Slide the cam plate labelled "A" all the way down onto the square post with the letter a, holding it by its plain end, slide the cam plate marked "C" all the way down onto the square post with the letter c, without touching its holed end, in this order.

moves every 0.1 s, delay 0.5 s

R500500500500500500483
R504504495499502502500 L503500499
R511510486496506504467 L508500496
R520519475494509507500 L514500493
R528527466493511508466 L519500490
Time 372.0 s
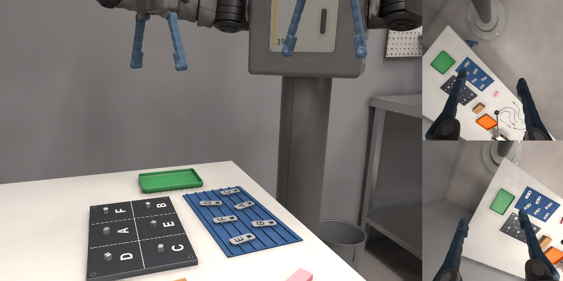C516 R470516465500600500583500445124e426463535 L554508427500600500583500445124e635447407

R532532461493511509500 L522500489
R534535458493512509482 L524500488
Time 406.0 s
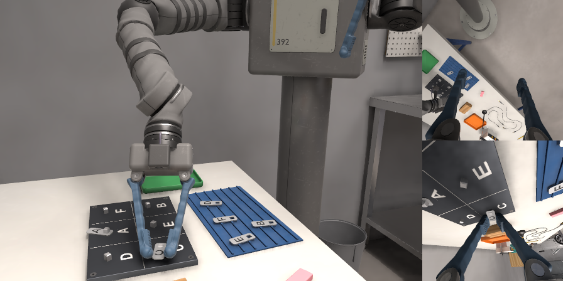C516 R481577368501580440600500502016e457487478 L579508415500600500583500445124e662451414

hold
R501500501500500500500
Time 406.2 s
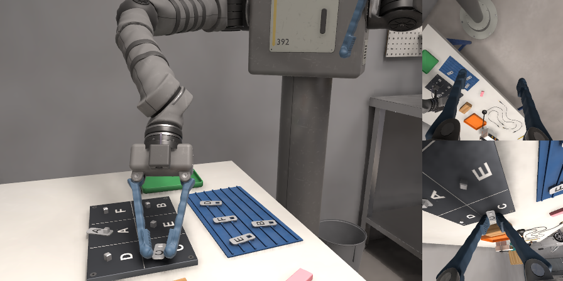C516 R481577368501579439600501502016e457487478 L579508415500600500583500445124e662451414

hold
R499501500
hold
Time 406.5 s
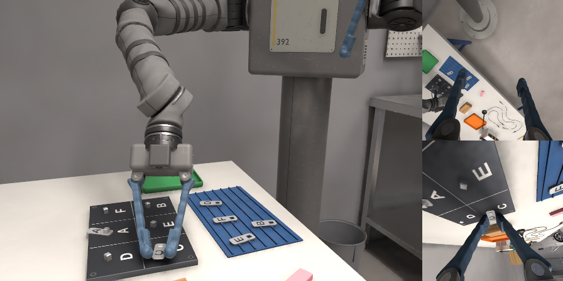C516 R481577368501579439600500502016e457487478 L579508415500600500583500445124e662451414

hold
R499491501
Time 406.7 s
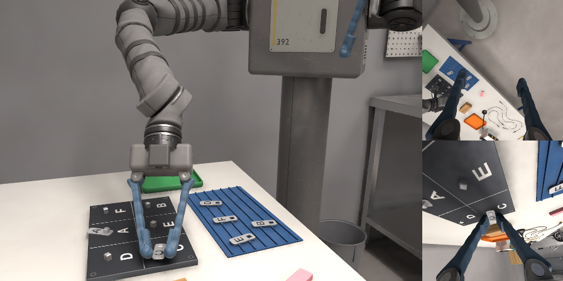C516 R481577368501579439600500502021e456487478 L579508415500600500583500445124e662451414

R499480502
R500466504
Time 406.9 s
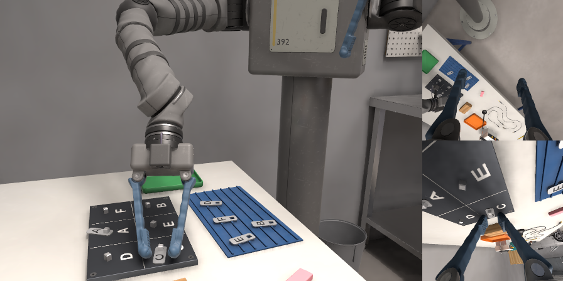C516 R482577368501579439600500502025e456487478 L579508415500600500583500445124e662451414

R500458507
R500454510
R500453513
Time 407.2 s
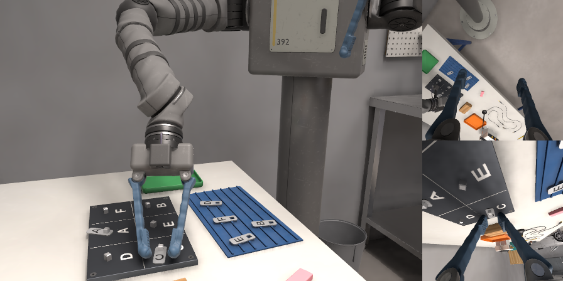C516 R482577368501579439600500502025e456487478 L579508415500600500583500445124e662451414

R500460513
R500469511
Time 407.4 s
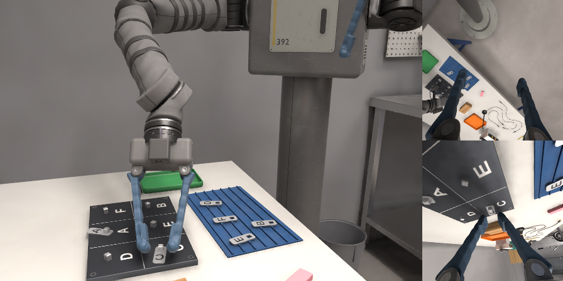C516 R481573368501579438600500502026e456486479 L579508415500600500583500445124e662451414

R500482507
hold
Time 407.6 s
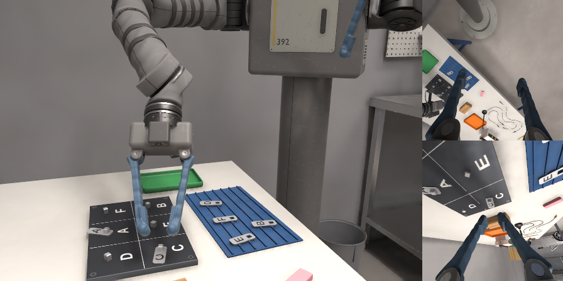C516 R481566370501579438600500502026e454481480 L579508415500600500583500445124e662451414

hold
hold
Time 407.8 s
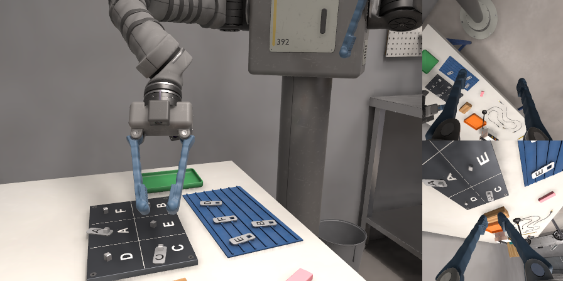C516 R481558372501579438600500502026e451475482 L579508415500600500583500445124e662451414

hold
hold
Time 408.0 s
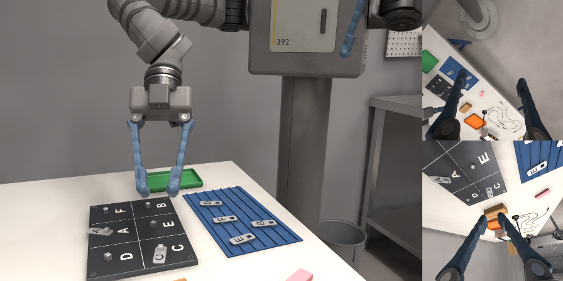C516 R481553374501579438600500502026e450471484 L579508415500600500583500445124e662451414

hold
hold
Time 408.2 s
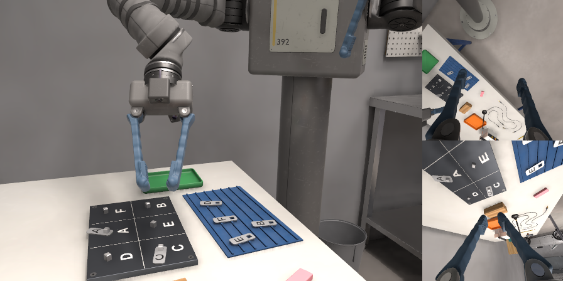C516 R481552374501579438600500502026e449470485 L579508415500600500583500445124e662451414

hold
hold
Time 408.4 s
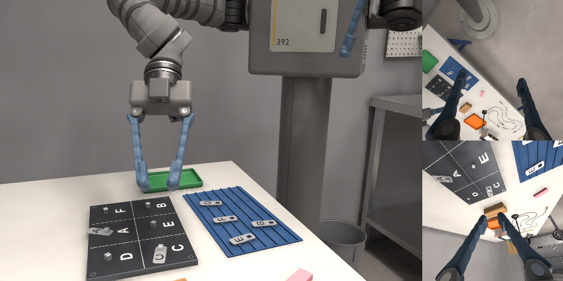C516 R481552374501579439600500502026e449470485 L579508415500600500583500445124e662451414

hold
hold
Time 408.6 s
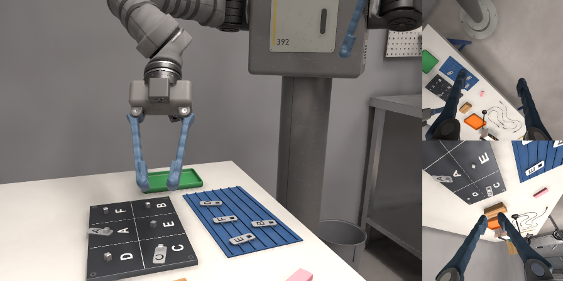C516 R481552374501579439600500502026e449470485 L579508415500600500583500445124e662451414

hold
hold
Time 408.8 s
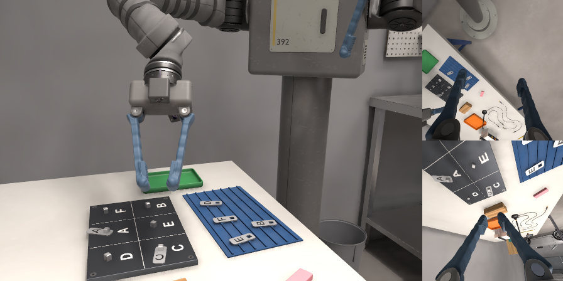C516 R481552374501579439600500502026e449470485 L579508415500600500583500445124e662451414

hold
hold
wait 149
done
